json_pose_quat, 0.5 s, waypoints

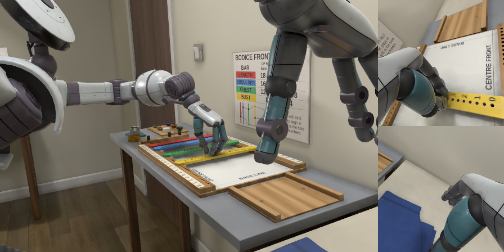R 479 -710 268, 0 0 -100, 100 0 0, 119, tips 21 -14 152, 30 130 154, 6 130 155. L 669 27 44, 1 0 -100, -63 77 -1, 4, tips 21 -45 153, 30 -67 154, 5 -72 155. Camera 224 -984 363, 34 92 -20, 93 -36 -6
{"right": {"position": [0.479, -0.710, 0.268], "rotation": [0.001, 0.707, 0.707, 0.000], "gripper": 0.119, "thumb": [0.021, -0.014, 0.152], "index": [0.030, 0.130, 0.154], "middle": [0.006, 0.130, 0.155]}, "left": {"position": [0.669, 0.027, 0.044], "rotation": [0.007, -0.336, 0.942, -0.001], "gripper": 0.004, "thumb": [0.021, -0.045, 0.153], "index": [0.030, -0.067, 0.154], "middle": [0.005, -0.072, 0.155]}}

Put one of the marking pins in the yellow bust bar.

{"right": {"rotation": [0.001, 0.708, 0.707, 0.000]}, "left": {"position": [0.668, 0.040, 0.065], "gripper": 0.018, "thumb": [0.021, -0.039, 0.153], "index": [0.030, -0.077, 0.154], "middle": [0.005, -0.078, 0.154]}}
